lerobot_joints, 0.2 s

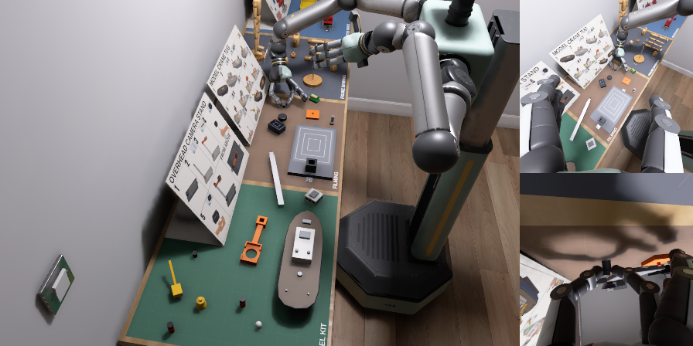R joints 82 35 -112 60 -52 53 -67, 576 -168 26, -24 69 -68, -97 -24 10, 11, tips 0 -14 145, 23 91 137, 0 15 146, -23 93 137. L joints 119 78 -60 144 -67 29 -148, 390 157 460, 48 -60 -64, -83 -55 -11, 126, tips 0 76 145, 23 -74 147, 0 -74 147, -23 -74 147. Torso joints 718. Base. Camera 410 1374 1188, 12 -69 -72, -98 -18 1
{"right_j1.pos": 82.3, "right_j2.pos": 34.6, "right_j3.pos": -111.8, "right_j4.pos": 60.5, "right_j5.pos": -52.3, "right_j6.pos": 52.9, "right_j7.pos": -66.7, "right_grip.pos": 9, "right_thumb_x.pos": 0.0, "right_thumb_y.pos": -14.1, "right_thumb_z.pos": 144.9, "right_index_x.pos": 23.0, "right_index_y.pos": 91.4, "right_index_z.pos": 137.5, "right_middle_x.pos": 0.0, "right_middle_y.pos": 14.6, "right_middle_z.pos": 146.2, "right_ring_x.pos": -23.0, "right_ring_y.pos": 93.3, "right_ring_z.pos": 136.9, "left_j1.pos": 119.1, "left_j2.pos": 77.8, "left_j3.pos": -60.4, "left_j4.pos": 143.8, "left_j5.pos": -67.1, "left_j6.pos": 28.7, "left_j7.pos": -148.2, "left_grip.pos": 100, "left_thumb_x.pos": 0.0, "left_thumb_y.pos": 75.8, "left_thumb_z.pos": 144.9, "left_index_x.pos": 23.0, "left_index_y.pos": -74.1, "left_index_z.pos": 146.5, "left_middle_x.pos": 0.0, "left_middle_y.pos": -74.1, "left_middle_z.pos": 146.5, "left_ring_x.pos": -23.0, "left_ring_y.pos": -74.1, "left_ring_z.pos": 146.5, "t1.pos": 718.2, "forward.pos": 0.0, "left.pos": 0.0, "turn_left.pos": 0.0}

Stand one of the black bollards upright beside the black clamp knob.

{"right_j1.pos": 81.5, "right_j2.pos": 34.9, "right_j3.pos": -111.4, "right_j4.pos": 59.9, "right_j5.pos": -51.7, "right_j6.pos": 53.6, "right_j7.pos": -66.8, "right_grip.pos": 0, "right_thumb_x.pos": 0.0, "right_thumb_y.pos": -11.5, "right_thumb_z.pos": 143.5, "right_index_x.pos": 23.0, "right_index_y.pos": 91.5, "right_index_z.pos": 137.4, "right_middle_x.pos": 0.0, "right_middle_y.pos": 10.2, "right_middle_z.pos": 144.9, "right_ring_x.pos": -23.0, "right_ring_y.pos": 93.1, "right_ring_z.pos": 137.0, "left_j1.pos": 119.1, "left_j2.pos": 77.8, "left_j3.pos": -60.4, "left_j4.pos": 143.8, "left_j5.pos": -67.1, "left_j6.pos": 28.7, "left_j7.pos": -148.2, "left_grip.pos": 100, "left_thumb_x.pos": 0.0, "left_thumb_y.pos": 75.8, "left_thumb_z.pos": 144.9, "left_index_x.pos": 23.0, "left_index_y.pos": -74.1, "left_index_z.pos": 146.5, "left_middle_x.pos": 0.0, "left_middle_y.pos": -74.1, "left_middle_z.pos": 146.5, "left_ring_x.pos": -23.0, "left_ring_y.pos": -74.1, "left_ring_z.pos": 146.5, "t1.pos": 718.2, "forward.pos": 0.0, "left.pos": -0.1, "turn_left.pos": 0.0}
